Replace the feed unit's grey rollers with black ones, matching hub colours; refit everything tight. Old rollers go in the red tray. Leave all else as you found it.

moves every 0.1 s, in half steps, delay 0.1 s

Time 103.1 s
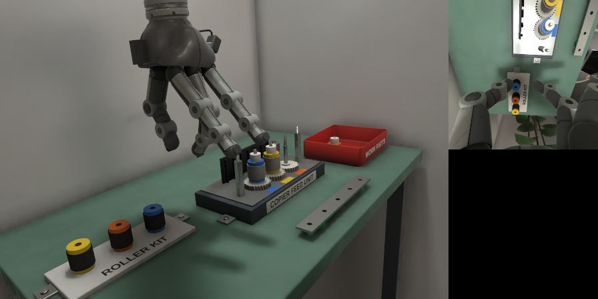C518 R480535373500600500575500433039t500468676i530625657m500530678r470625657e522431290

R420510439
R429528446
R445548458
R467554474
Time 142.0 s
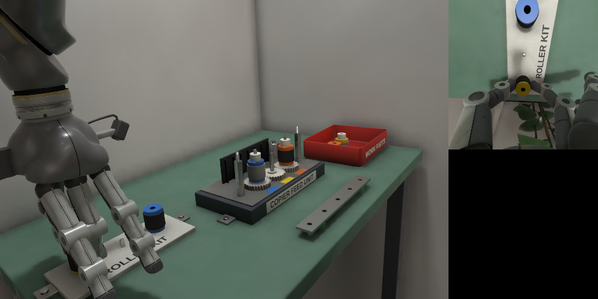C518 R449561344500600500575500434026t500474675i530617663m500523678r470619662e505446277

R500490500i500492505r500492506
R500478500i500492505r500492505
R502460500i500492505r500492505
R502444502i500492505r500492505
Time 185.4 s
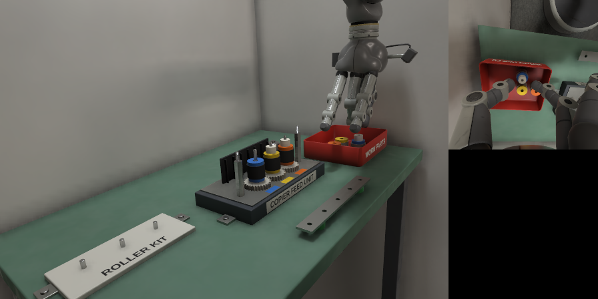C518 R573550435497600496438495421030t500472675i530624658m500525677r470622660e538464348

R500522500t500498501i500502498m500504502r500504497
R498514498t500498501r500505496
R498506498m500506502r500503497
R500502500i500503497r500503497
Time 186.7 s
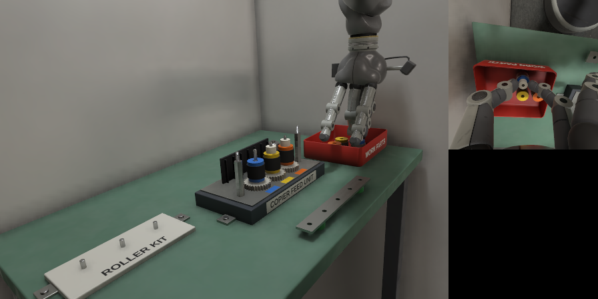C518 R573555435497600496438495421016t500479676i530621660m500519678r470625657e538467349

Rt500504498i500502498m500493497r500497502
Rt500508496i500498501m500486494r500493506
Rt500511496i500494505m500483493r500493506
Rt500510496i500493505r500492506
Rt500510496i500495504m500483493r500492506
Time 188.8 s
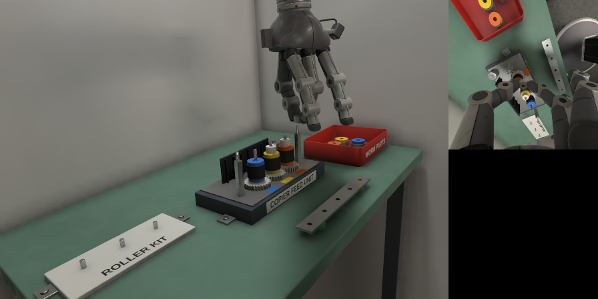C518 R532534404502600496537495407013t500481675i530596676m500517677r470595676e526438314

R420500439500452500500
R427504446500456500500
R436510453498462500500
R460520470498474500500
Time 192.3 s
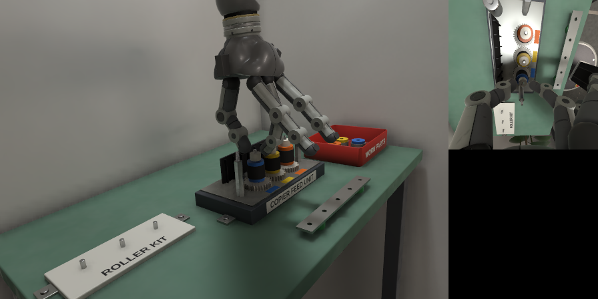C518 R511543388504600497575495434024t500475676i530624657m500522678r470622660e522434301

Rt500505500m500496501r500502498
hold
Rt500505500m500496500
Rt500505500m500494500
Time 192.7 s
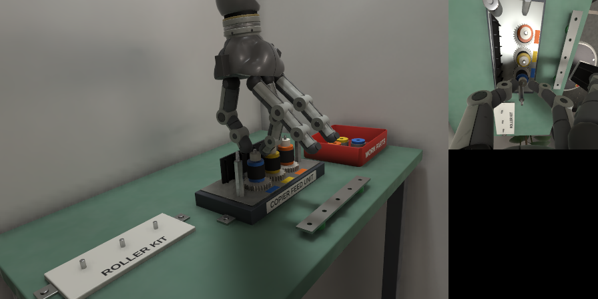C518 R511543388504600497575495434017t500479676i530624657m500519678r470625657e522434301

Rt500505500m500494500
Rt500505500m500495500
Rt500505500m500494500
Rt500501499m500498499
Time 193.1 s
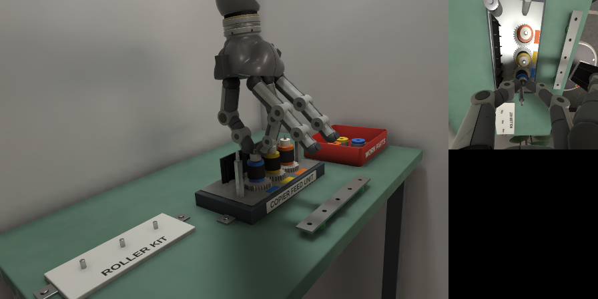C518 R511543388504600497575495434008t500483676i530624657m500514679r470625657e522434301

Rt500505498i500498502m500492497r500498502
Rt500506498i500496504m500490496r500496504
Rt500507498i500495505m500491497r500495504
Ri500495504m500491497r500497502
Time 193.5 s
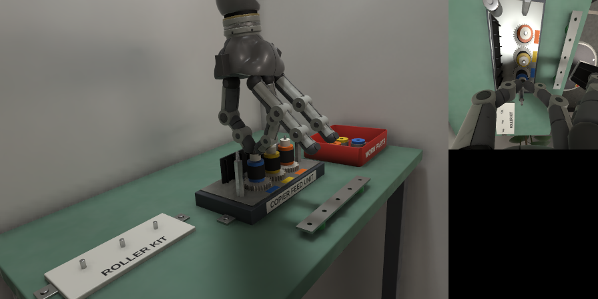C518 R511543388504600497575495434000t500487675i530623659m500510677r470623659e522434301

R500504500t500506498i500498501m500490496r500499501
R500508500i500499500m500489495r500502498
R500514500t500507497i500497502m500488495
R498518500i500496503m500487494r500501499
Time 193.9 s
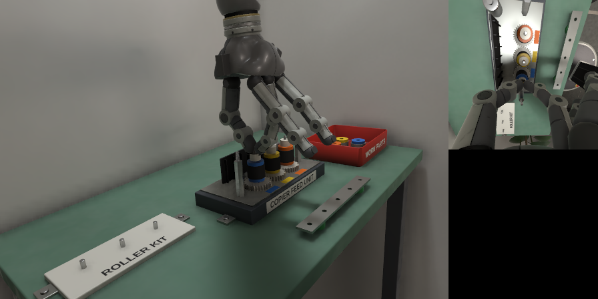C518 R511543388504600497575495434000t500488675i530618662m500510677r470618663e522434301

R498522500t500506497i500496503m500486494r500497502
R498528498i500497502r500495504
R498532498
R498534498t500507498i500498502m500483493r500496503
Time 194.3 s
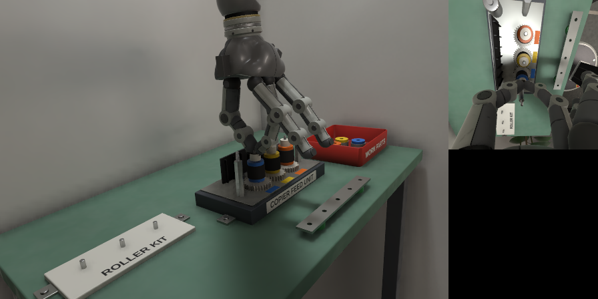C518 R511543389504600497575495434000t500490673i530614665m500510677r470615665e522435302

R498536498
Rt500508497i500498502m500481492
Rt500509497m500479492r500499501
hold
Rt500510496m500477490r500499501
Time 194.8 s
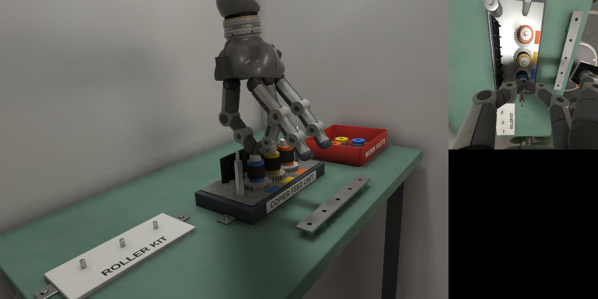C518 R511543389504600497575495434000t500490673i530612667m500511676r470613667e521435302

R500530498t500505498m500488496r500499500
R500522498t500499500m500499500r500500499
R500514498t500498500m500501500r500501499
R500506498t500497500m500503500
R500500498t500496500m500504500
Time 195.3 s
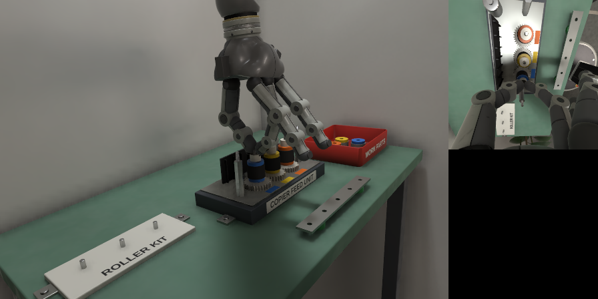C518 R511543389504600497575494434000t500489673i530612667m500512676r470612667e522435302

Rt500491501i500504497m500509501r500503498
R500502498t500488502i500508494m500508501r500507495
R500510500t500491503i500510492r500509493
R500514500i500508493m500503501r500508494
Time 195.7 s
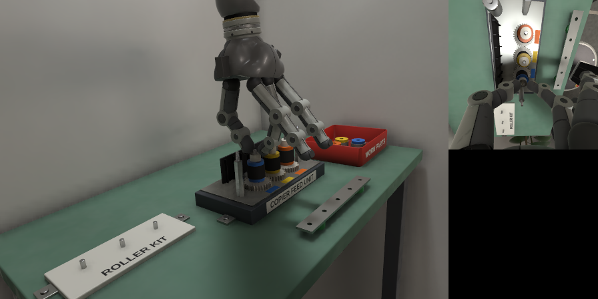C518 R511543388504600497575495434015t500481674i530615665m500519677r470616665e522435301

R500512500i500506495r500505495
R500508500r500503497
Rt500499500r500503497
hold
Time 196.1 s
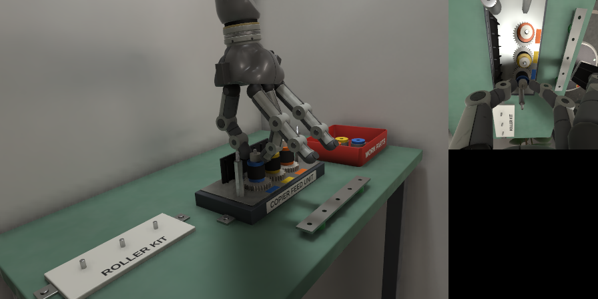C518 R511546388504600497575495434023t500476676i530625657m500522678r470621661e521436302

Rm500501500
Rr500505496
Rt500505500m500496500r500503497
hold
hold
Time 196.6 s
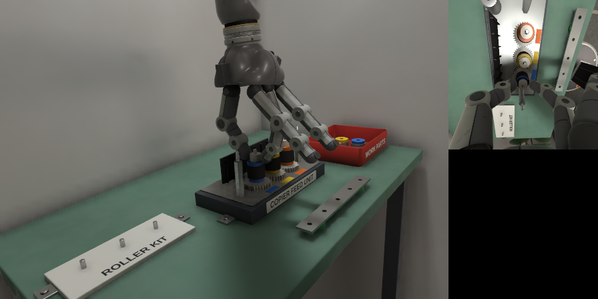C518 R511546388504600497575495434023t500476676i530625657m500522678r470624657e521436302

Rt500505500m500496500
Rt500499500m500496500
Rt500502499m500498499
Rt500506497i500498502m500491496r500495504
Rt500511496i500493506m500486494r500493506
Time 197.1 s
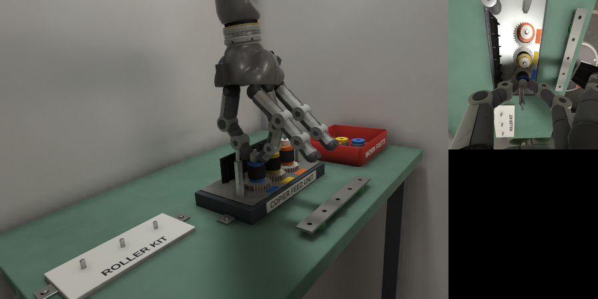C518 R511546388504600497575495434016t500479676i530625657m500518678r470625657e521435302

Rt500512496i500491508m500484494r500493506
Ri500491507r500492506
Ri500491506m500484494r500492506
R502496500i500493505r500492506
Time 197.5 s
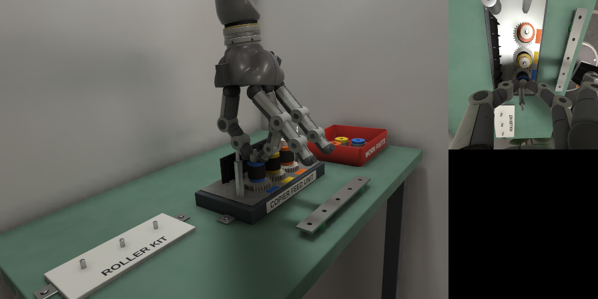C518 R511546388504600497575495434013t500481675i530616665m500517677r470617663e521436302

Rr500492505
R500496500i500501499r500492505
Rr500492505
Rr500492505
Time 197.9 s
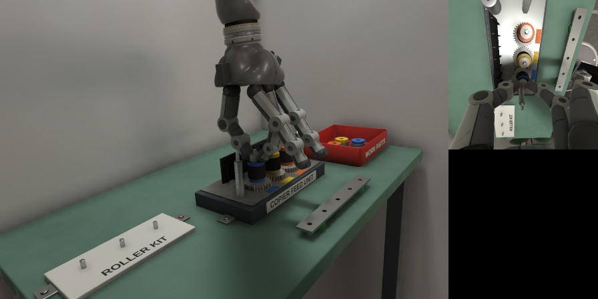C518 R511546388504600497575495434013t500481676i530606672m500517678r470607670e521435302

Rr500492504
Rt500505498i500503498m500492497r500498501
Rt500499500i500501499m500499500r500505497
Rt500498500m500501500
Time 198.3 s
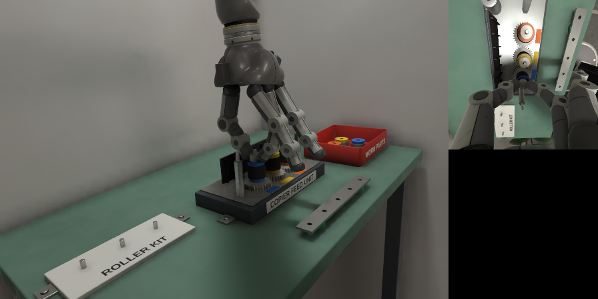C518 R511546388504600497575495434013t500481676i530603674m500517678r470598675e521435302

Rt500497500m500503500
Rt500497500m500504500
Rt500493500i500509495m500508500r500506496
Rt500490500i500516490m500510500r500513492
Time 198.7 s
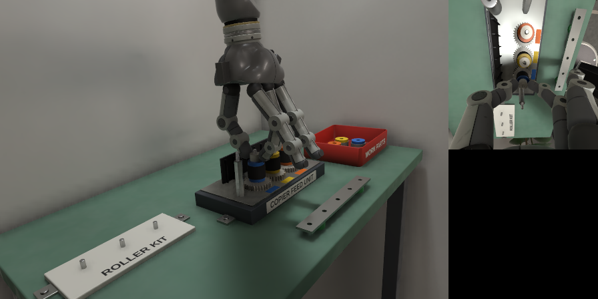C518 R511545388504600497575495434019t500478676i530598676m500520678r470604672e521435302

Rt500491500i500521485r500515490
Ri500514490m500505500r500512491
Rr500507494
Ri500505496r500505496
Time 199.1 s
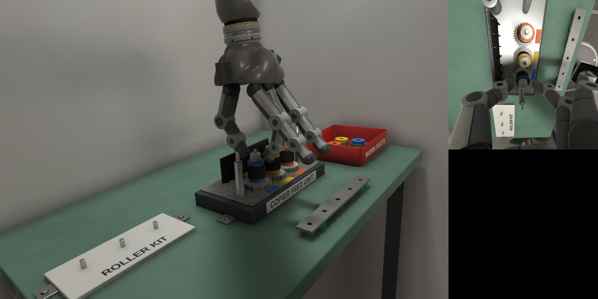C518 R511545388504600497575495434037t500469676i530613666m500529678r470620662e521435302

Ri500505496
R500494500i500505496
R500480500i500505496r500502498
R502466500502500504500i500505496
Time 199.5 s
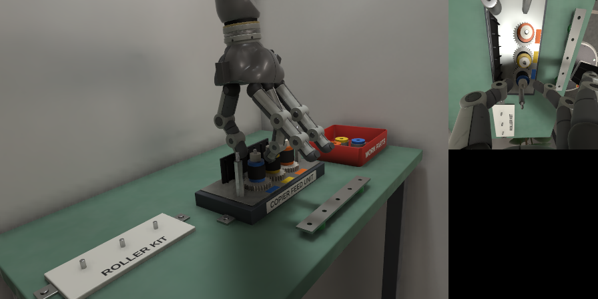C518 R511545388504600497575495434039t500467676i530618663m500530678r470624658e521435302

R502456500505500507500i500505495
R502460500505500507500
R500482498i500504496
Ri500503497
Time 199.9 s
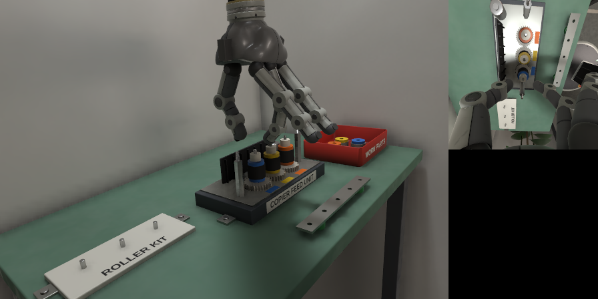C518 R511537388500600500575500434039t500467676i530620661m500530678r470625657e526430299

Ri500503497
hold
Rt500497501i500502498m500503501r500498501
Rt500482505i500496503m500518504r500491508
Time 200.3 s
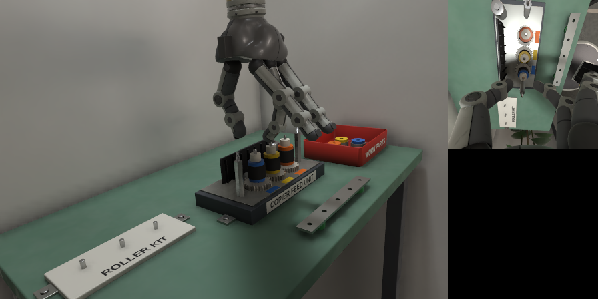C518 R511536388500600500575500434039t500467676i530618662m500530678r470625657e526430298

Rt500461506i500487509m500539505r500479515
Rt500448500i500478512m500546501r500471518
Ri500484508m500542495r500474514
Ri500491504m500526494
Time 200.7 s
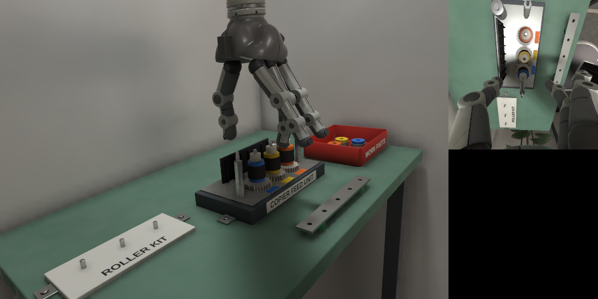C518 R511536388500600500575500434106t500436682i530604673m500565684r470606671e526430298

Rt500485495i500494502
hold
Rt500494498
R508498497t500506499i500490500m500491500r500491500
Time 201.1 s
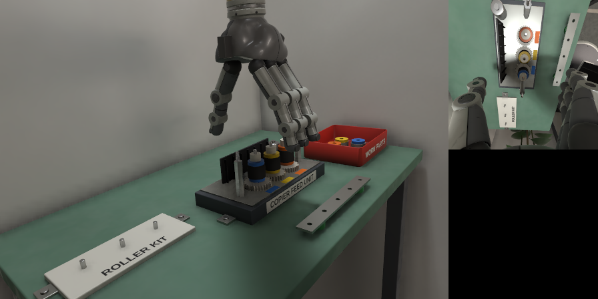C518 R511536388500600500575500434152t500410677i530592678m500590678r470591678e526430298

R517498494t500511500i500488500m500488500r500487500
R525498491t500511500i500489500m500488500r500488500
R529500489500502498500t500509499i500489500m500489500r500489500
R529500489t500507499i500489500m500489500r500488500
